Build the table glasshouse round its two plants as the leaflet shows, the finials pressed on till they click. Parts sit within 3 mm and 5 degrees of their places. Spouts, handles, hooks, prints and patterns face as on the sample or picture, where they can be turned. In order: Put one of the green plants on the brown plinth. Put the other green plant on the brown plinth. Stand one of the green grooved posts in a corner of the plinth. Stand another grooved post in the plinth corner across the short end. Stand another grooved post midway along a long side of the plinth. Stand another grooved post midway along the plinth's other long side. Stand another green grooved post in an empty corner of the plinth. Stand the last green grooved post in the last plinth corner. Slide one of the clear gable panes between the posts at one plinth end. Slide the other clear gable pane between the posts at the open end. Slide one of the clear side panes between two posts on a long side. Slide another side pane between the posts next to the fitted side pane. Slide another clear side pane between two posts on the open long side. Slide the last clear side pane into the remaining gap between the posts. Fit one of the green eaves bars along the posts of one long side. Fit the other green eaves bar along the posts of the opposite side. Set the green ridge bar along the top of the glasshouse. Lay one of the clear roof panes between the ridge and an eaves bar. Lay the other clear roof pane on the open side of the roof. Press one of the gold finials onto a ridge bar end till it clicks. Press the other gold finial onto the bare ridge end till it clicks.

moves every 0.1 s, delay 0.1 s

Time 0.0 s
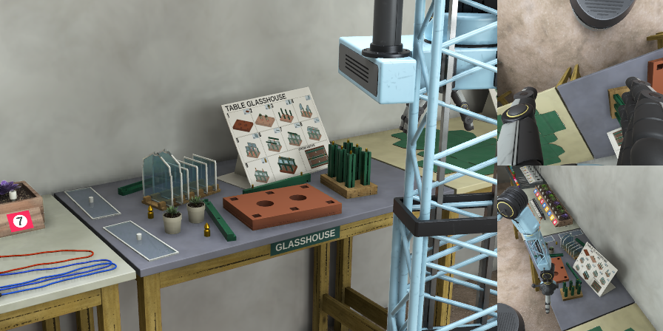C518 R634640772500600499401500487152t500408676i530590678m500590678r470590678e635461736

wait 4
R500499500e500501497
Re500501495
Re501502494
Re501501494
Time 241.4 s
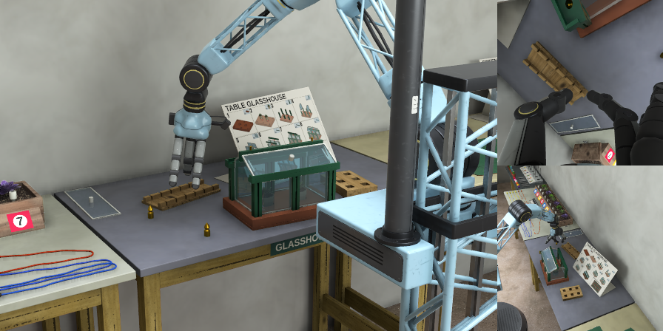C518 R459664759489597521495520402025t500474676i530624657m500523678r470625657e553528711

R507500486 B516500500
R507500486 B516500500
R508500485 B517500500
R508500485 B517500500
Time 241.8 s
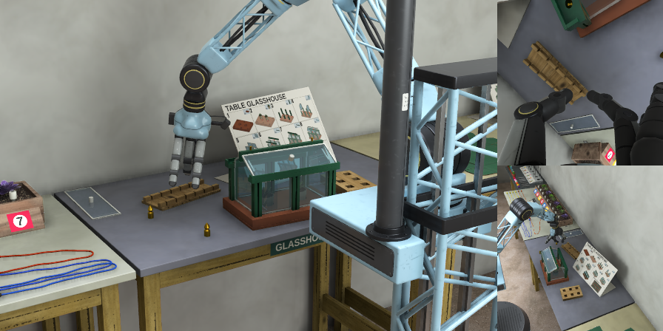C518 R458664759489597521495521402025t500474676i530624657m500523678r470625657e551524713

R508500485 B517500500
R508499485 B516500500
R508499486 B516500500
R508500487 B515500500
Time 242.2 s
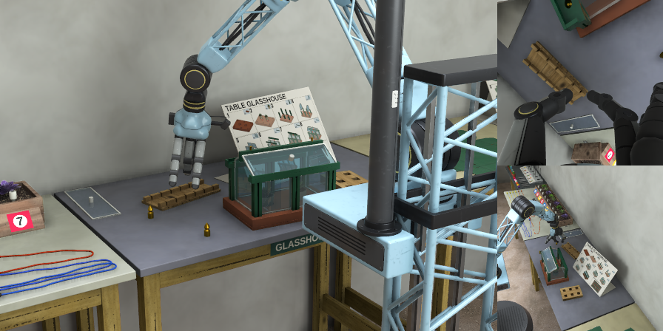C518 R458664759489597521495521402025t500474676i530624657m500523678r470625657e549521715

R507500488 B515500500
R507500487 B514500500
R506500489 B513500500
R506500490 B511500500
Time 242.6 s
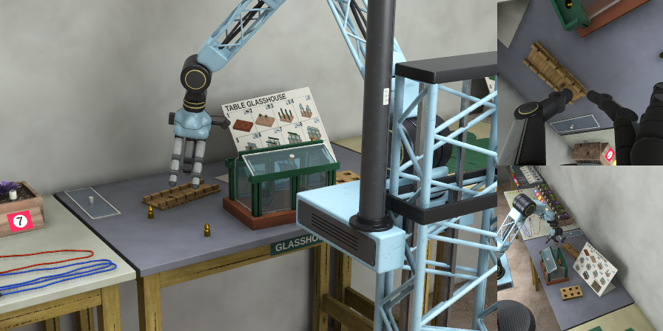C518 R458664759489597521495521402025t500474676i530624657m500523678r470625657e547518717

R505499491 B510500500
R504500492 B509500500
R503500494 B507500500
R502500496 B505500500
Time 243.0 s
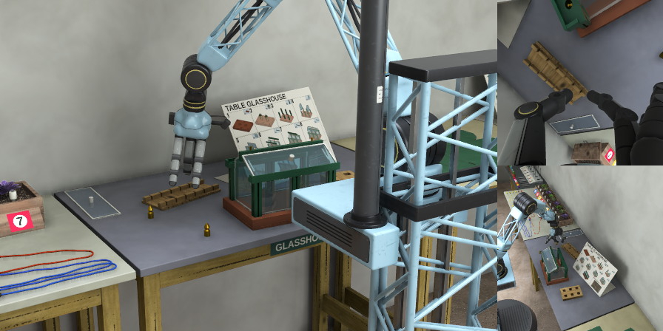C518 R458664759489597521495521402025t500474676i530624657m500523678r470625657e546517719

R502499496 B504500500
hold
hold
hold
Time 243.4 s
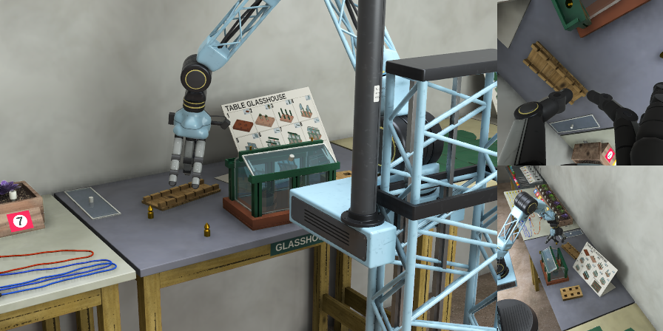C518 R458664759489597521495520402025t500474676i530624657m500523678r470625657e545516720

hold
hold
R495500501
R487500503499500499500
R475502507497500499500
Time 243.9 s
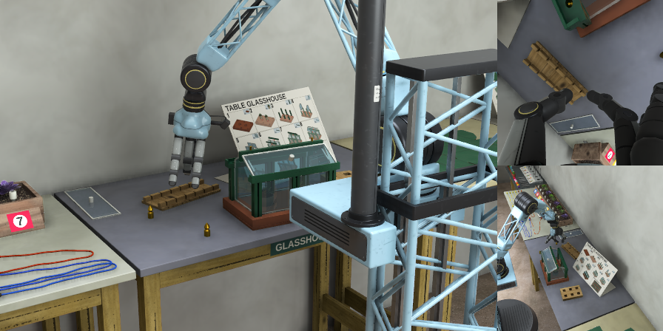C518 R458664759489597521495520402025t500474676i530624657m500523678r470625657e545516720

R464505510496499498500
R455509513496499498500
R448511513496500498500
R445511514495500498500
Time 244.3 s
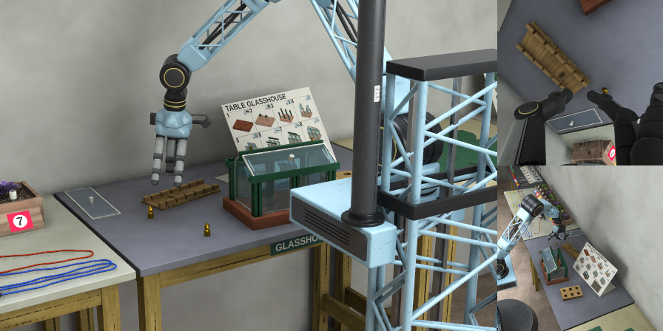C518 R443665762492598516497515401025t500474676i530624657m500523678r470625657e537526729

R445511514495499498500
R446512514496499499500
R446512514496499499500
R448511513496499499500
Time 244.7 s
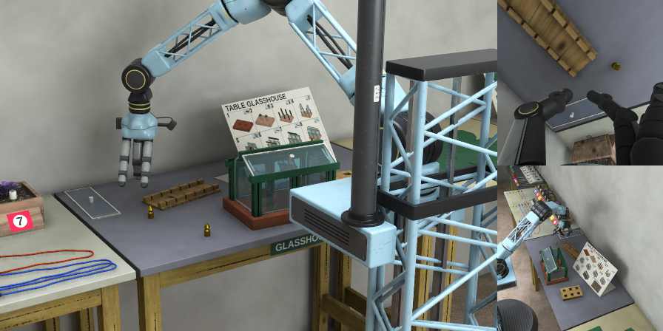C518 R420670768495600508498508400025t500474676i530624657m500523678r470625657e521544738

R451511513496499499500
R457510511497500499500
R462510510497500499500
R469509509
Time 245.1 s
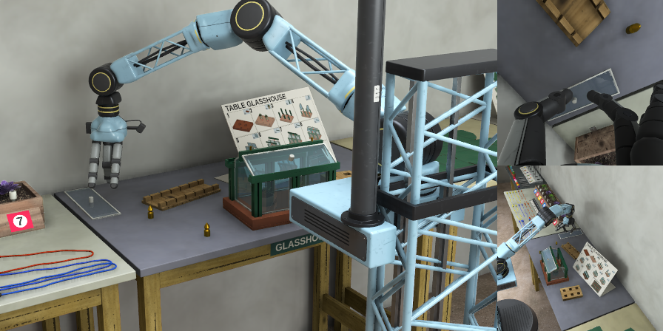C518 R399675773499600501499501400025t500474676i530624657m500523678r470625657e504567742

R475508507499500500500
R482506505499500500500
R487507503
R492506503
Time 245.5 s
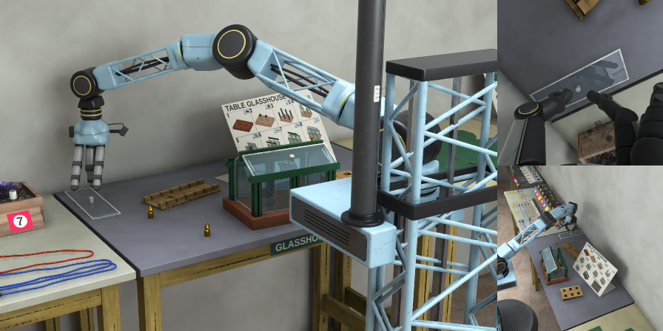C518 R387678775500600497499497400025t500474676i530624657m500523678r470625657e493583739

R496504501
R498503501500500500500
hold
hold
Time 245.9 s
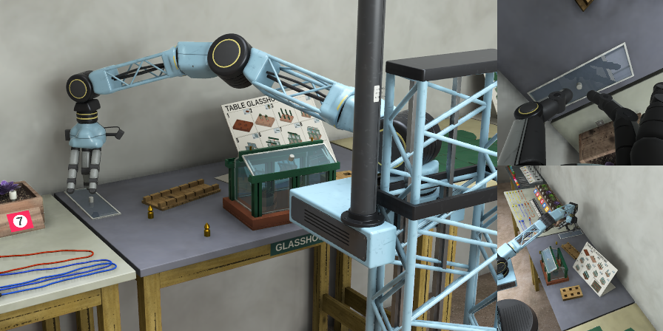C518 R385681776500600497499497400025t500474676i530624657m500523678r470625657e491588738

hold
hold
R500504500
R499508500
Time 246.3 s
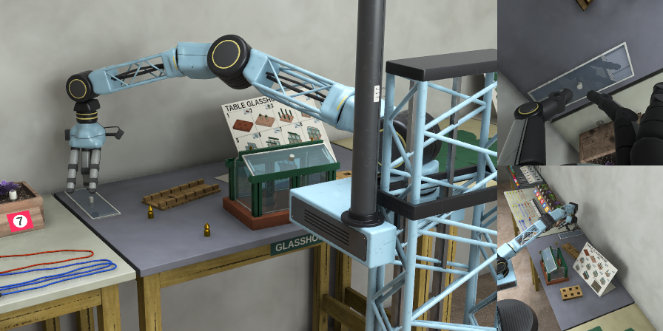C518 R385681776500600497499497400025t500474676i530624657m500523678r470625657e491588738

R499514500
R499517500
R499518500
R499515500500499500500
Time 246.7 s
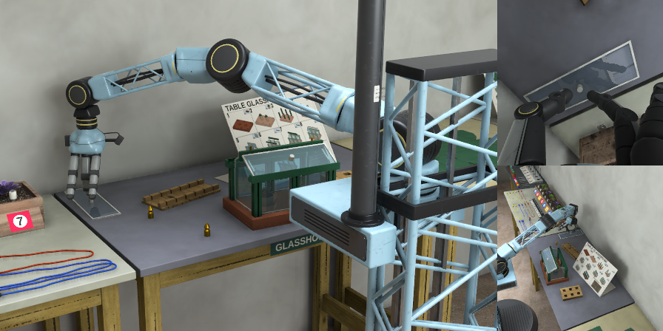C518 R384686776500600497499497400025t500474676i530624657m500523678r470625657e490591738

R500512500
R501508500500500500500
R501504500
hold
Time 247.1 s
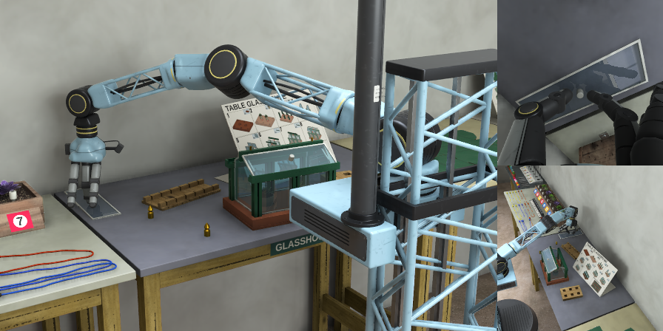C518 R384692776500600497500497400025t500474676i530624657m500523678r470625657e489594738

hold
Rt500503500m500497500
Rt500505500m500495500
hold
Rt500505500m500495500
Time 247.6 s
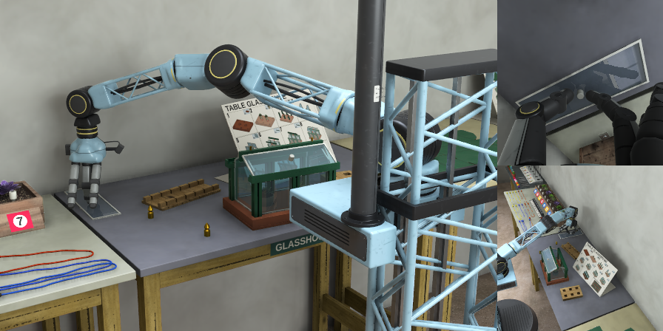C518 R384692776500600497500497400019t500477676i530624657m500519678r470625657e489594738

Rt500505500m500495500
Rm500495500
Rt500504500m500499500
Rt500503499m500494498
Rt500509496i500496504m500483493r500497503
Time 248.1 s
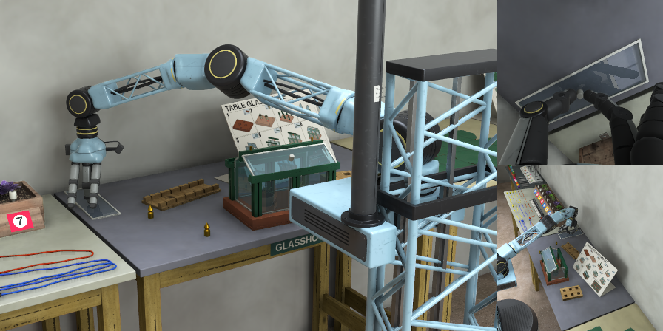C518 R384692776500600497500497400011t500482676i530624657m500516679r470625657e489594738

Rt500516493i500493506m500473487r500493506
R500498500t500517492i500493506m500472486r500492507
R502494500t500518492i500492506m500472486r500492506
R507490500499503500500i500492506r500492506
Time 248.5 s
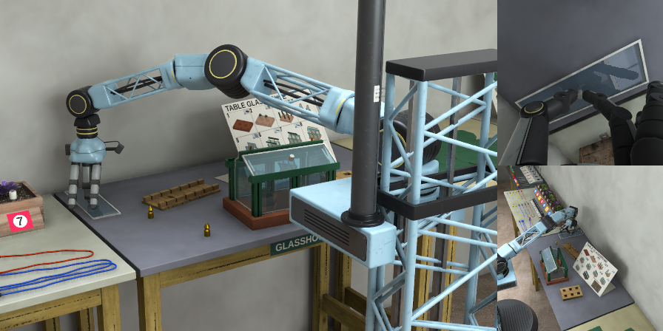C518 R384691776500600497500497400007t500483675i530618663m500514678r470618663e489594738

R515489500498506499500i500492506r500492506
R525487500497509499500i500492505r500492505
R535484498497512498500i500493505
R544480499496515497500
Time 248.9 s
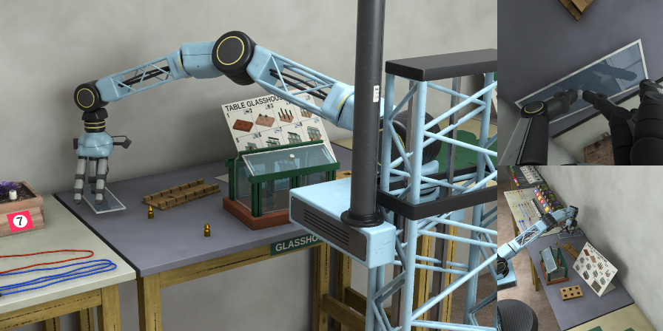C518 R392687776501600495490495401007t500483675i530608670m500514678r470608670e494586741

R549478498495517496500i500496502r500494503
R552478498495519496500i500501499r500493504
R553477498495519495500
R553477498494518494500i500498501r500495502e536466507
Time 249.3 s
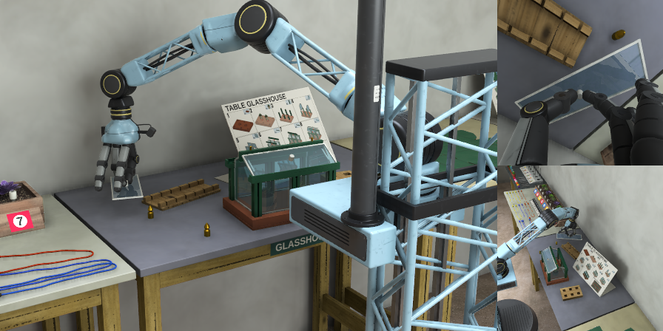C518 R413678775504599489464491407007t500483675i530605672m500514678r470601674e509566746

R553478498494518494500
R553478499495519494500
R553478498495519493500i500497502r500497501
R553478498495518493500
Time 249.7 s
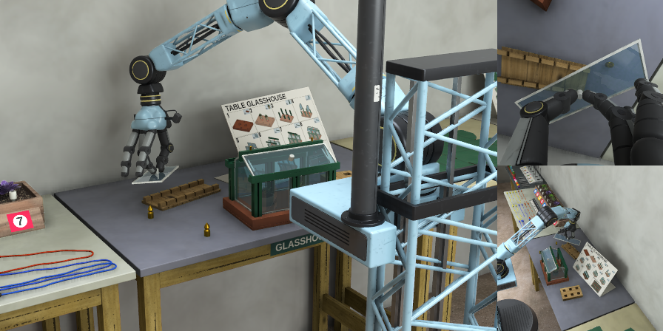C518 R436668774507598481439489421007t500483675i530603673m500514678r470597675e524551748

R553478498496518493500
R553477498496518492500i500500499
R552478499496518492500
R553479499496518492500i500500499
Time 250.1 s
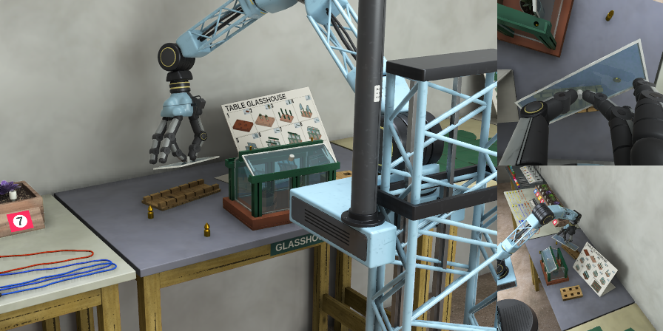C518 R459659773511596474420492441007t500483675i530600674m500514678r470595676e538537745

R553478498496518491500i500496502
R553477498496517491500i500494503
R553478499496517490500
R553478499497517490500
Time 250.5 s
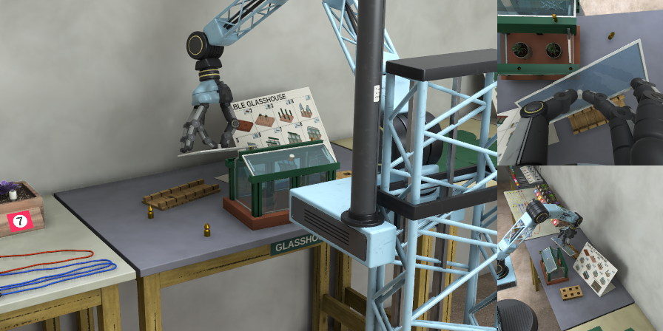C518 R481650773514593466407501464007t500483675i530597676m500514678r470595676e550527739

R552479498497517490500
R552482498497517490500
R551487499497516489500
R544496499498514490500
